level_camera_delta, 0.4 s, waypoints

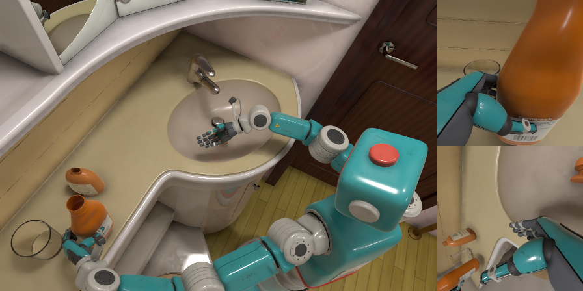R 25 682 416, -87 -11 -48, -28 92 29, 63, tips 10 -8 81, 14 69 82, 3 70 83, -8 70 80, -19 69 68. L -232 666 152, 4 57 82, 100 2 -6, 43, tips 9 3 82, 14 -50 82, 3 -50 82, -9 -49 80, -18 -52 72. Camera 1630, 8 87 49, 100 -10 0

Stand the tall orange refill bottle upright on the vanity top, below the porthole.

R500500500 L493473502465469519486t499469494i499517495m501516494r501511496l500500500
